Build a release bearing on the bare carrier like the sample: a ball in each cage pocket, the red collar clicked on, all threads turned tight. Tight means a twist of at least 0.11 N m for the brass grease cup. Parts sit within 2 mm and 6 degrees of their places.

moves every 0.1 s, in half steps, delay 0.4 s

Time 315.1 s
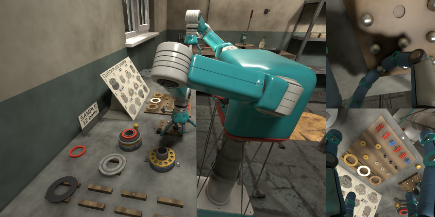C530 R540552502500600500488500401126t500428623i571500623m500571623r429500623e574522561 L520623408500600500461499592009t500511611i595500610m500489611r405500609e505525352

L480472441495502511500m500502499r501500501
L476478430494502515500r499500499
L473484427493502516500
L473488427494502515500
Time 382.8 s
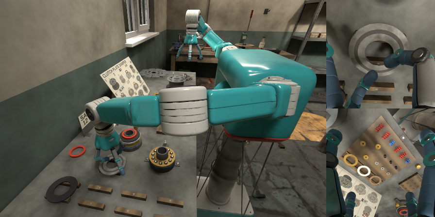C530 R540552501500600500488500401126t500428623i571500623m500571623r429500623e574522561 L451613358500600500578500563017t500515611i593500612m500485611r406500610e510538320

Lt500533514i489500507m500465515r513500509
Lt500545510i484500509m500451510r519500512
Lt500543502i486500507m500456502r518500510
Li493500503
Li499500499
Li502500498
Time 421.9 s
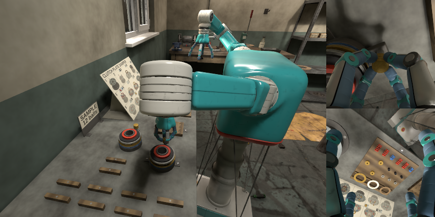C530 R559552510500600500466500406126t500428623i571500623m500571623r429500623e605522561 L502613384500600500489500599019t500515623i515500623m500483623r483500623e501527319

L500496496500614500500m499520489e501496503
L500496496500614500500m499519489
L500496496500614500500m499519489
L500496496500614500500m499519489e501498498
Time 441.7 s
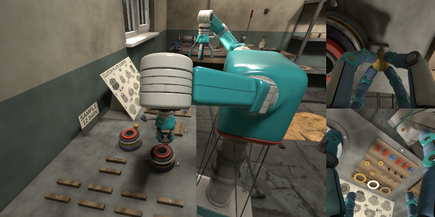C530 R559552510500600500466500406126t500428623i571500623m500571623r429500623e605522561 L502613384500600500439500579018t500516623i515500622m500484623r484500622e501524320

L503498497500606500500t500487493i483501491m499517491r518501491
L503498497500608500500i483501491m499517491r518501491
L502498496500608500500i483501491m499518491r518501491e501498498
L502498496501608498500i483502490m499518490r518502490
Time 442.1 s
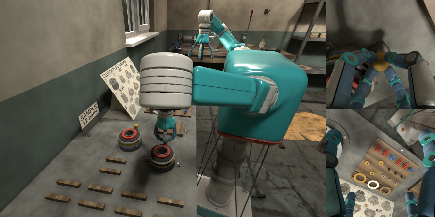C530 R559552510500600500466500406126t500428623i571500623m500571623r429500623e605522561 L502613384500600500515500599018t500516623i515500622m500484623r484500622e501524320

L502496496500608500500i483502490m499517491r518502490
L502498496500606500500i483502490m499518490r518502490e500498500
L502498496500598500500i483502490m499518490r518502490
L502496496500588500500i482502490m499518490r518502490
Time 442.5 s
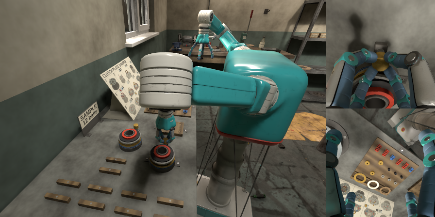C530 R559552510500600500466500406126t500428623i571500623m500571623r429500623e605522561 L502613384500600500575500567018t500516623i516500622m500484623r484500623e501524320

L502496496501576498500i482502490m499518490r518502490e502496501
L502498496500568500500i482502490m499518490r518502490
L502496496500560500500i482502490m499518490r518502490
L502496496500550500500i482502490m499518490r518502490
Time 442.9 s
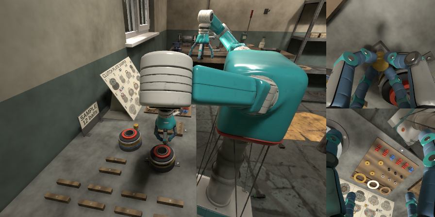C530 R559552510500600500466500406126t500428623i571500623m500571623r429500623e605522561 L502613384500600500599500486018t500516623i516500622m500484623r484500623e501524320

L501498498500528500500i482502490m499519490r517502490
L503498499500510500500i482502490m499519490r516502491
L503498499500498500500i482502490r516502491
Li482502490r516502491
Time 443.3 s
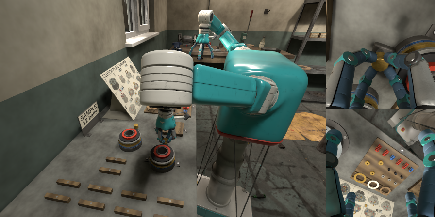C530 R559552510500600500466500406126t500428623i571500623m500571623r429500623e605522561 L502613383500600500579500439018t500515622i516500622m500484623r485500622e502523320

Li482502490r516502491
Li482502490r516502491
Li482502490r516502491
Lt500492496i488501494m500513494r511501495
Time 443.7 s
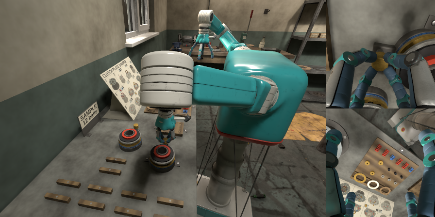C530 R559552510500600500466500406126t500428623i571500623m500571623r429500623e605522561 L502613383500600500572500430018t500515622i516500622m500484623r485500622e502523320

Lt500498499i497500499m500503499r503500499
Lt500501500i501500500m500499500r499500500
Lt500502500i502500500m500498500r498500500
L500498500t500502500i502500500
hold
L500492500t500501500
L502476501
L503454499t500506500i504500500m500495500r494500500
L503432499t500515500i513500500m500486500r485500500
L503418497t500522501i521500501m500478500r477500501
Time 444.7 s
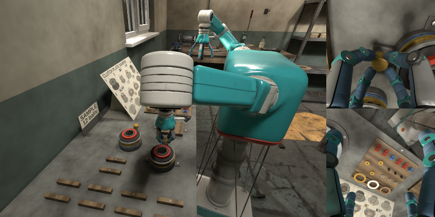C530 R559552510500600500466500406126t500428623i571500623m500571623r429500623e605522561 L502613383500600500572500431023t500517622i519500623m500481623r482500623e502524320

L505414498t500522501i523500501m500477500r476500501
L508420497t500515500i517500500e531466485
L508436497
L505456498
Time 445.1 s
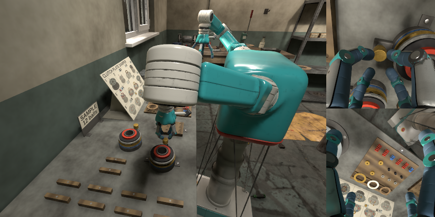C530 R559552510500600500466500406126t500428623i571500623m500571623r429500623e605522561 L502604383500600500572500431034t500524623i523500623m500476623r477500623e505520317

L503480499
hold
L502498501
hold
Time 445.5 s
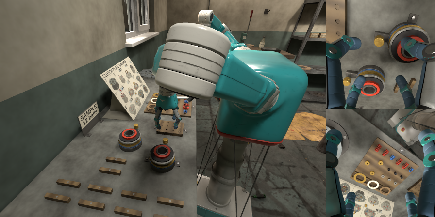C530 R559552510500600500466500406126t500428623i571500623m500571623r429500623e605522561 L504587383500600500572500431077t500546623i545500624m500455623r455500624e511513313

hold
hold
hold
hold
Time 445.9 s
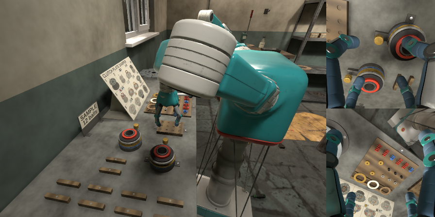C530 R559552510500600500466500406126t500428623i571500623m500571623r429500623e605522561 L504585383500600500572500431079t500546623i546500623m500454623r454500624e512512313

hold
hold
hold
hold
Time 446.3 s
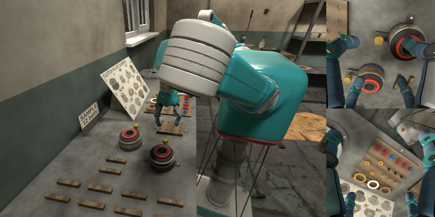C530 R559552510500600500466500406126t500428623i571500623m500571623r429500623e605522561 L504585383500600500572500431079t500546623i546500623m500454623r454500624e512512313

hold
hold
hold
hold
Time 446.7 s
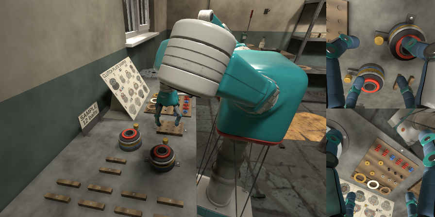C530 R559552510500600500466500406126t500428623i571500623m500571623r429500623e605522561 L504585383500600500572500431079t500546623i546500623m500454623r454500624e512512313

done
